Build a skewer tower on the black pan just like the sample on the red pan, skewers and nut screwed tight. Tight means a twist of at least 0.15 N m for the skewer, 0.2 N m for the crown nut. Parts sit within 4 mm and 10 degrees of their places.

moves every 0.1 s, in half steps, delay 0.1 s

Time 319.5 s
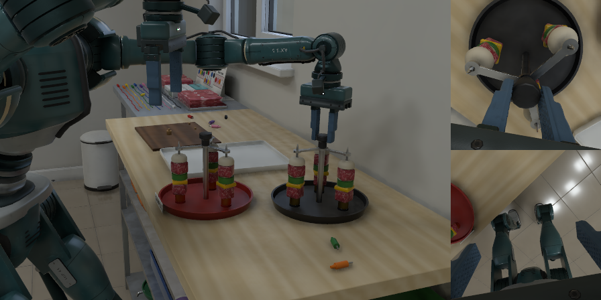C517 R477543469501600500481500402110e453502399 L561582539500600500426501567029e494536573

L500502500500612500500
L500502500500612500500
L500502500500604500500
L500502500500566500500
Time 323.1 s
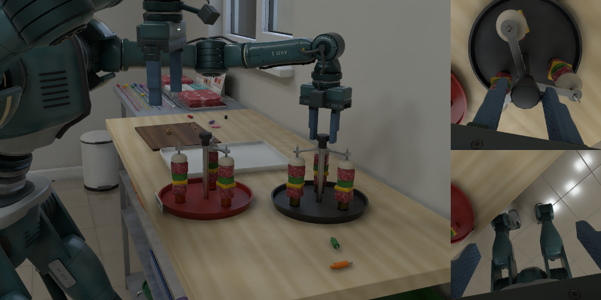C517 R477543469500600500481500402110e452502399 L561583539501600499584499446040e493539572

L500502500499390502500
L500502500500390500500
L501500498500390500500
L500498500500396500500
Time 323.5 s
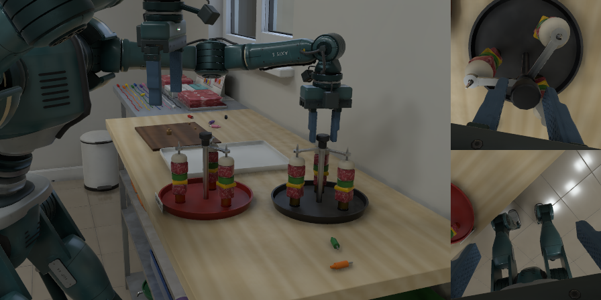C517 R477543469500600500481500402110e452502399 L561583539501600499597500525040e494540572

L500500500500434500500
L500500500500476500500
hold
L500500500500500500460
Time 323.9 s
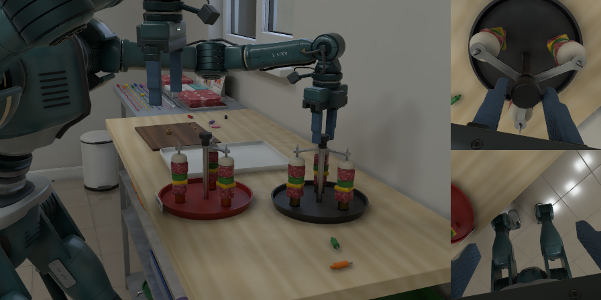C517 R477543469500600500481500402110e452502399 L561583539501600499573500569040e494540572

hold
L500500500
hold
L500500500500508500500
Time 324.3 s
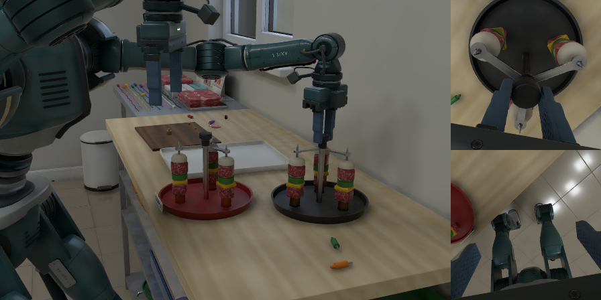C517 R477543469501600500481500402110e452502399 L561583539501600499573500569030e494540572

L500500500500546500500
L500500500500588500500
L500500500500608500500
L500500500500610500500
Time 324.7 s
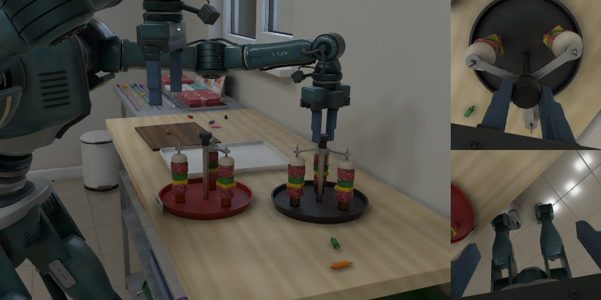C517 R477543469501600500481500402110e452502399 L561583539501600499595500532030e494540572

L500500500500610500500
L500500500500610500500
L502500501500612500500
L502500501500612500500
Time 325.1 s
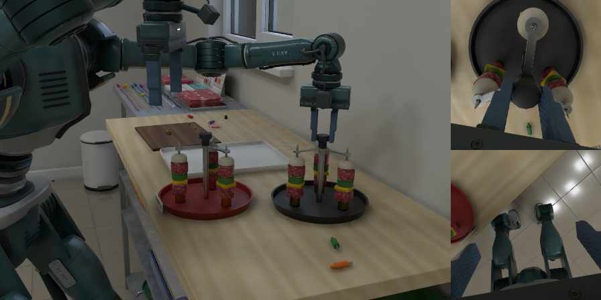C517 R477543469501600500481500402110e452502400 L561583539500600499593499462030e494539572

L502500501500612500500
L502500501501610498500
L502500501501610498500
L502500501500612500500
